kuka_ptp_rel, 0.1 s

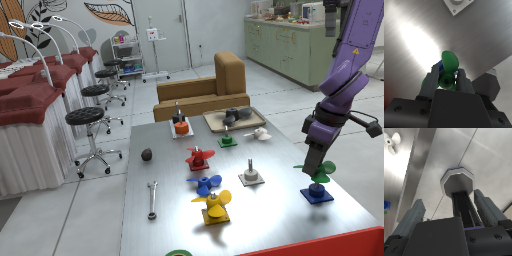R joints 142 0 67 78 113 104 -148, 418 77 1188, 0 0 -100, 0 -100 0, 94. L joints 159 12 -59 134 67 -32 -95, 274 518 943, 26 4 -97, 15 -99 0, 35. Torso joints 757. Camera -35 1147 1337, 70 -61 -37, -69 -72 -12

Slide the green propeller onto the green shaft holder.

R: PTP_REL {A1 -0.05, A2 -0.02, A3 -0.03, A4 -0.05, A5 -0.01, A6 0.00, A7 -0.04}
L: PTP_REL {A1 0.03, A2 -0.65, A3 -0.24, A4 0.07, A5 -0.18, A6 -0.68, A7 0.66}
L: GRIP(28.8)
